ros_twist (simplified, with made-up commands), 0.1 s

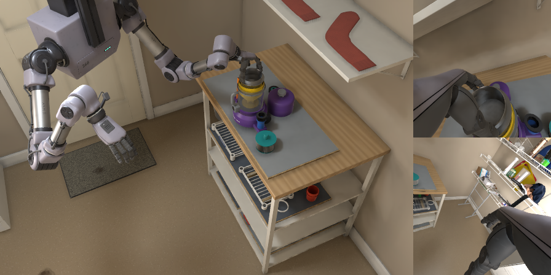R 449 -261 365, 0 0 -100, 100 0 0, 96, tips 15 -12 123, 26 105 124, 5 106 125, -16 106 122, -40 102 103. L 568 412 282, 24 -1 -97, -18 -98 -3, 87, tips 15 3 125, 25 -98 125, 5 -98 125, -12 -43 56, -28 -40 51. Base. Camera 1282 -801 1464, -42 51 -75, 80 59 -4

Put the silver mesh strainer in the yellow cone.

right_twist: {linear: {x: 0.000, y: 0.000, z: 0.000}, angular: {x: 0.00, y: 0.00, z: 0.00}}
right_gripper: {position: 0.096}
right_thumb: {thumb_x: 0.000, thumb_y: 0.000, thumb_z: 0.000}
right_index: {index_x: 0.000, index_y: 0.000, index_z: 0.000}
right_middle: {middle_x: 0.000, middle_y: 0.000, middle_z: 0.000}
right_ring: {ring_x: 0.000, ring_y: 0.000, ring_z: 0.000}
right_little: {little_x: 0.000, little_y: 0.000, little_z: 0.000}
left_twist: {linear: {x: -0.001, y: 0.003, z: -0.048}, angular: {x: 0.00, y: 0.00, z: 0.00}}
left_gripper: {position: 0.072}
left_thumb: {thumb_x: 0.000, thumb_y: 0.000, thumb_z: 0.000}
left_index: {index_x: 0.000, index_y: 0.000, index_z: 0.000}
left_middle: {middle_x: 0.000, middle_y: 0.000, middle_z: 0.000}
left_ring: {ring_x: 0.000, ring_y: 0.000, ring_z: 0.000}
left_little: {little_x: 0.000, little_y: 0.000, little_z: 0.000}
cmd_vel: {linear: {x: 0.000, y: 0.000}, angular: {z: 0.00}}
